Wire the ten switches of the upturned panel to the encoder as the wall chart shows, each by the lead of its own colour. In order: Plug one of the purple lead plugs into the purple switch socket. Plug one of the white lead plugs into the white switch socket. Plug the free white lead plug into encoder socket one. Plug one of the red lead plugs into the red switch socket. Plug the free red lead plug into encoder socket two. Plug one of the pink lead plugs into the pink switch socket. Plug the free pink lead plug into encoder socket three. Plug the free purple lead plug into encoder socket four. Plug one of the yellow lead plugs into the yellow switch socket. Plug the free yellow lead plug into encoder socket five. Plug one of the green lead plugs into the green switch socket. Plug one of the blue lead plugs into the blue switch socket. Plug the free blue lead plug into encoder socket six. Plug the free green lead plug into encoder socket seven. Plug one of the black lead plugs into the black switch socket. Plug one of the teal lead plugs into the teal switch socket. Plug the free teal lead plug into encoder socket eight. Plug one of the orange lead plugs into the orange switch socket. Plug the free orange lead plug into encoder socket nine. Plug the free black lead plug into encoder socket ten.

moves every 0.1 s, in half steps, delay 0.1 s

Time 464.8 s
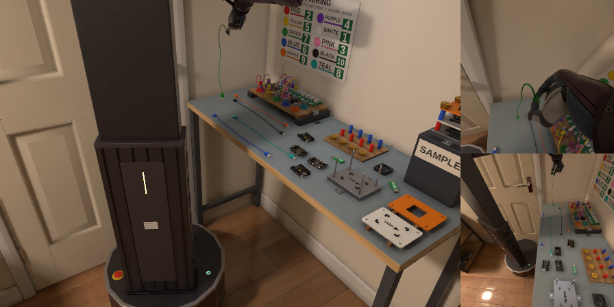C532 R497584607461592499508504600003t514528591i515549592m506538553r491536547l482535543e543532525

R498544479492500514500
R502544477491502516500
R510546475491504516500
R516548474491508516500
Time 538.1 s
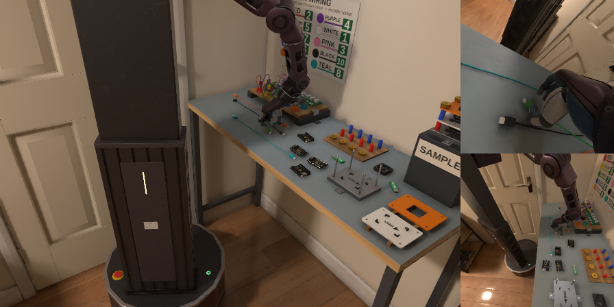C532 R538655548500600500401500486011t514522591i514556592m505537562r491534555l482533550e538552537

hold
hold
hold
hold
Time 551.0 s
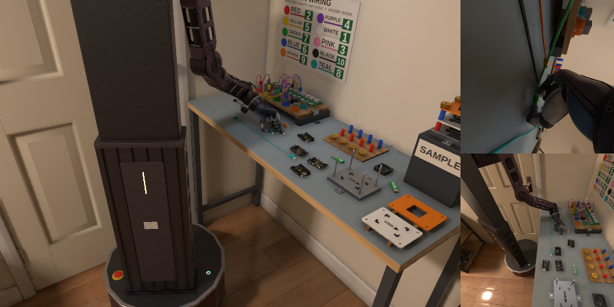C532 R542661548511564424599500514012t514522591i514557592m505537562r491534555l482533550e480590536

hold
hold
Rt501505500i501495500
hold
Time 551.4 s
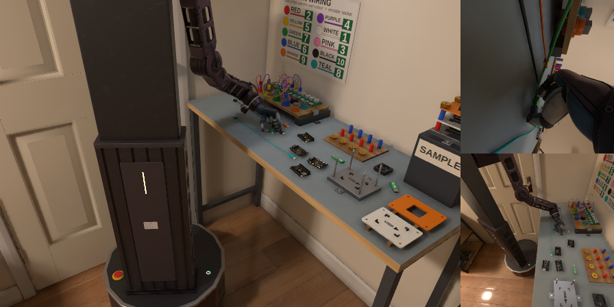C532 R542661548511564424599500514012t514522590i514557592m505537562r491534555l482533550e480590536

Ri501495500
Ri501495500
Ri500495500
Rt500496500i500494500
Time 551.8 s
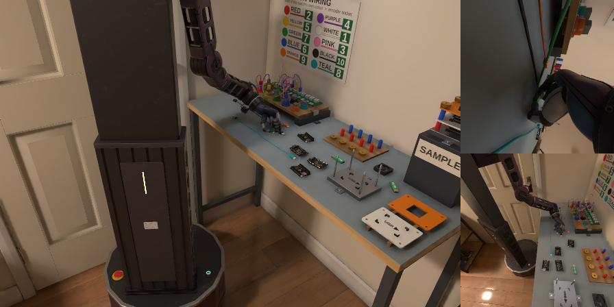C532 R542661548511564424599500514005t514527590i515553592m505537562r491534555l482533550e480590536

Ri501494500
Rt501502499i501496498
Rt501511496i502490494m500500498r500500498l500500498
Rt502518491i503485489m500500497
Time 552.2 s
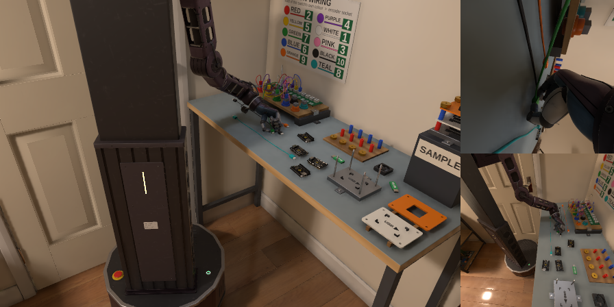C532 R542661548511564424599500514005t515525590i515549592m505537562r491534555l482533550e480590536

Rt502518490i503484489r500500498l501500498
Rm500500497r500500498l501500498
Ri503483489m500500497r500500498
Rt503518490r500500498l500500498
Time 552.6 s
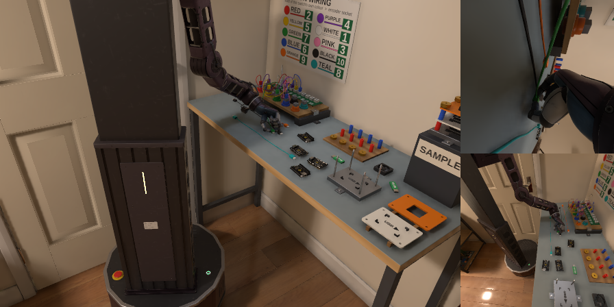C532 R542661547511564424599500514003t514528590i516549591m505537559r492534553l483533547e480590536

Rm500500497r500500498l500500498
R497500500502500501500
R500488503506498502500i504482488m500500498r500500498l500501498
R508470506515496503500m500500498r500500498
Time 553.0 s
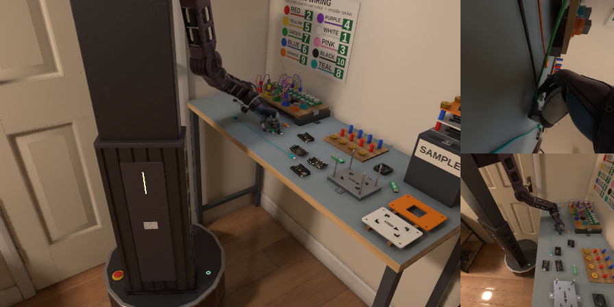C532 R542661548511565425599500514003t515528590i515549592m506537555r492534551l482533545e480590535

R518448513527492504500t502515492i503485491m500500498l500501498
R529436518535488505500t501510496i502490495m500500498r500501498
R543424526544486507500t501510495m500501498l500501499
R556418532550486509500t501512494i502488493m500501499
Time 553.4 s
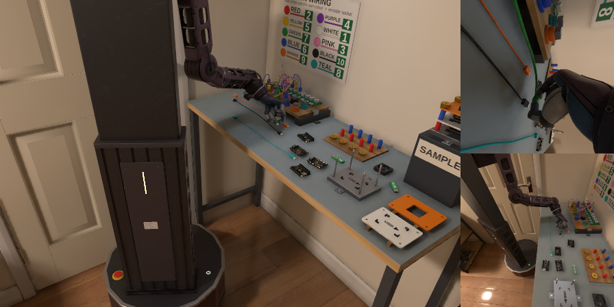C532 R547651551512579440598500521003t515527591i515549592m506537553r492534548l482534543e476591527

R561412536552486510500t502514493i503486492r500501499
R561410536552486510500t502516492i502485490
R557406533554488511500t503517491i501484489e554484458
R552406530555490512500t504519489i504482487
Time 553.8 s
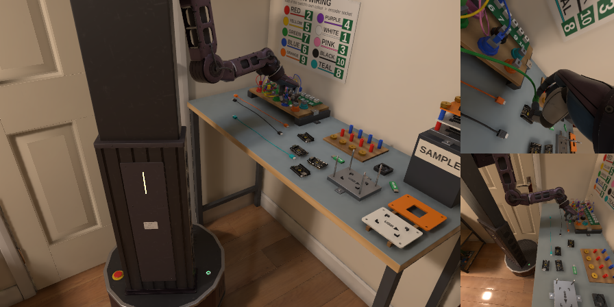C532 R559634559511596473595498530003t514528591i515548593m506538552r492535547l482535543e481589518

R545404530556494518500i504482487e569474461
R541408536554498521500e576468468
R543424557551494524500
R549442579549486525500
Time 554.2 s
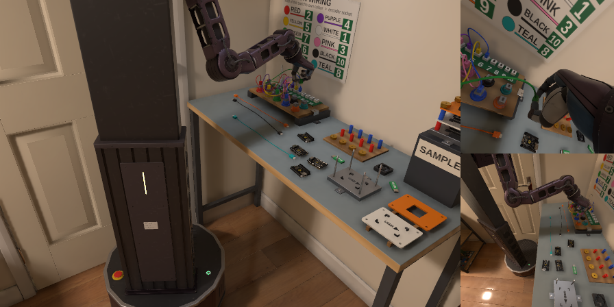C532 R568615567499599511594497533003t515527591i515548592m506538552r492536547l482535543e495584511

R554458600546480525500
R555470610541480522500
R550482606536482518500
R541494598530484516500
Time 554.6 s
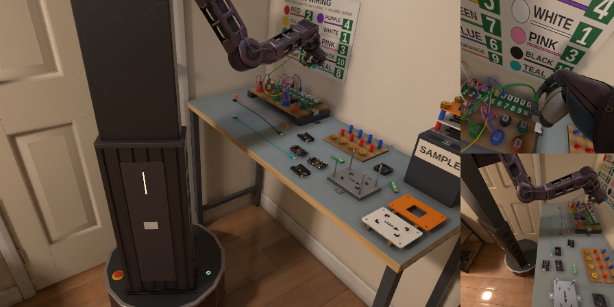C532 R579607588480590538589501545003t515528591i515548592m506538552r492536547l482535543e511579519

R528508586525488513500
R517520573517492510500
R504528554509496504500
R496528537
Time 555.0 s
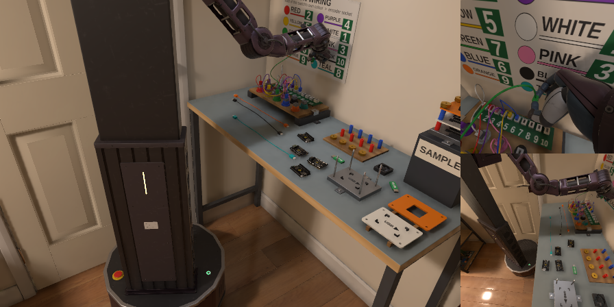C532 R584609604469581550585501552003t515528591i515548592m506538552r492536547l482535543e521573533

R493520520500500500500
Rt502515492i503486491r499501499
Rt502510495i502491494l500501499
Rt502509496i502491495
